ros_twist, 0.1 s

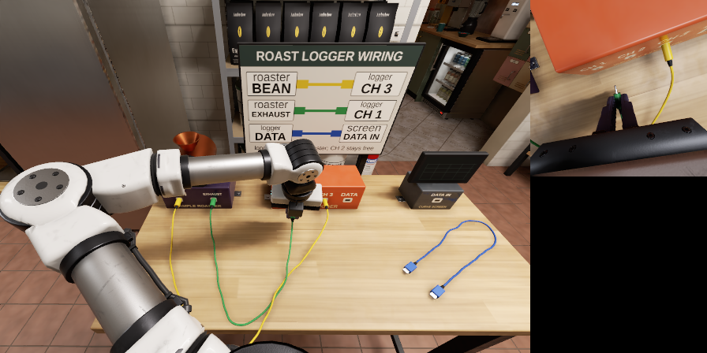R 650 -54 58, 26 -2 -97, -6 -100 0, 11. Base. Camera 254 3 527, 76 3 -65, 4 -100 0

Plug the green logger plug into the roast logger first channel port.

twist: {linear: {x: 0.074, y: 0.031, z: -0.013}, angular: {x: -0.01, y: 0.01, z: 0.18}}
gripper: {position: 0.000}
cmd_vel: {linear: {x: 0.000, y: 0.000}, angular: {z: 0.00}}
